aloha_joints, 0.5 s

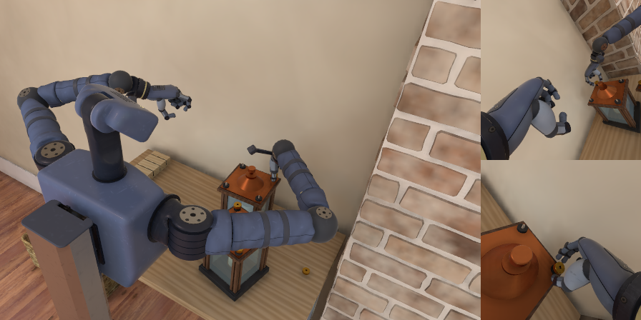R joints 83 50 -83 97 68 -56 28, 620 -198 1074, 5 1 -100, 92 40 5, 34, tips 15 23 124, 24 71 125, 6 72 125, -10 40 63, -21 40 58. L joints 98 66 -73 128 83 -46 27, 479 115 1282, 33 -34 -88, -62 63 -47, 18, tips 17 -24 106, 17 -70 108, 6 -44 74, -10 -40 66, -21 -39 60. Torso joints 781. Base. Camera -450 -606 1994, 71 36 -61, 50 -86 7
[1.710, 1.146, -1.271, 2.230, 1.449, -0.800, 0.470, 0.19, 0.017, -0.024, 0.106, 0.017, -0.070, 0.108, 0.006, -0.044, 0.074, -0.010, -0.040, 0.066, -0.021, -0.039, 0.060, 1.445, 0.880, -1.450, 1.700, 1.182, -0.977, 0.493, 0.35, 0.015, 0.023, 0.124, 0.024, 0.071, 0.125, 0.006, 0.072, 0.125, -0.010, 0.040, 0.063, -0.021, 0.040, 0.058, 0.781, 0.000, 0.000, 0.000]

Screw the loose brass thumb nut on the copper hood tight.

[1.709, 1.147, -1.272, 2.229, 1.449, -0.799, 0.468, 0.19, 0.017, -0.023, 0.106, 0.017, -0.071, 0.108, 0.007, -0.043, 0.074, -0.010, -0.040, 0.066, -0.021, -0.039, 0.059, 1.376, 0.776, -1.299, 1.306, 1.874, -1.143, -0.792, 0.35, 0.015, 0.022, 0.124, 0.024, 0.071, 0.125, 0.006, 0.071, 0.125, -0.010, 0.040, 0.066, -0.021, 0.039, 0.059, 0.781, 0.000, 0.000, -0.001]
